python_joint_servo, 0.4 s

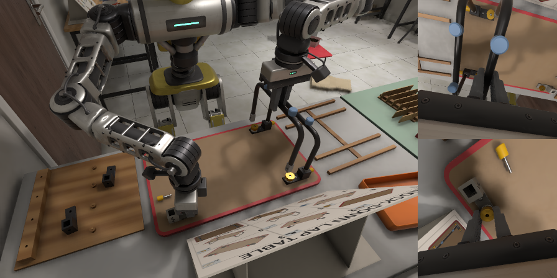R joints 73 21 -81 72 75 -88 153, 524 -103 41, 0 0 -100, -97 24 0, 23. L joints 108 47 -96 113 -76 92 -112, 396 175 217, 0 0 -100, 6 -100 0, 13. Torso joints 372. Base. Camera 813 -124 591, -67 17 -72, 27 96 -2
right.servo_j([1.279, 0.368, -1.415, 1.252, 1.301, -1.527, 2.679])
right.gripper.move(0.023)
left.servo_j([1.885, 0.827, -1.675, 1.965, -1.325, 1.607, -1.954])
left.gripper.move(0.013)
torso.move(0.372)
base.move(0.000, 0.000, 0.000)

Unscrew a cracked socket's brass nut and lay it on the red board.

right.servo_j([1.309, 0.369, -1.465, 1.248, 1.340, -1.501, 1.939])
right.gripper.move(0.000)
left.gripper.move(0.000)
